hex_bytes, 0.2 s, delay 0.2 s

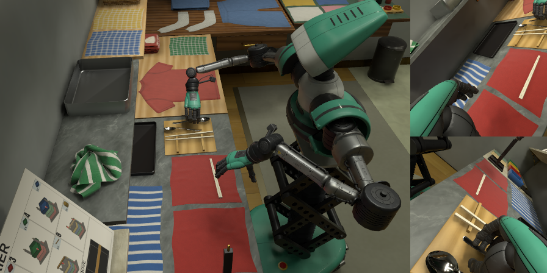R -47 1158 1438, -1 100 -6, 7 -6 -100, 22, tips 15 29 124, 21 65 126, 4 66 125, -12 66 121, -28 68 109. L 106 956 879, 2 100 0, 93 -2 -36, 96, tips 15 12 123, 21 -106 124, 4 -106 125, -13 -107 122, -28 -104 102. Base. Camera 1210, 0 66 75, 100 0 0

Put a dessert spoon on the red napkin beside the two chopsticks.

89E77D80083C7F17D99E67FF7DF80080082380080082480080082380080181E801800800800800800800000800800800800800800800800800800800800800800800800800800
